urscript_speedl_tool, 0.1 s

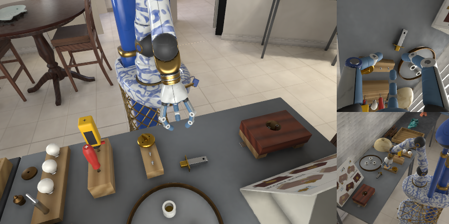R 8 491 477, 12 96 -26, 6 -26 -96, 48, tips 0 -35 146, 27 16 146, -27 16 146. Base. Camera 649, -4 68 74, 100 5 0

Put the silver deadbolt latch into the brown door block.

speedl(in_tool([0.080, 0.026, 0.098, -0.14, 0.02, -0.02]), a=5)
rq_move(165)
set_thumb([0.000, 0.000, 0.000])
set_index([0.000, 0.000, 0.000])
set_middle([0.000, 0.000, 0.000])
set_base([0.000, 0.000, 0.00])
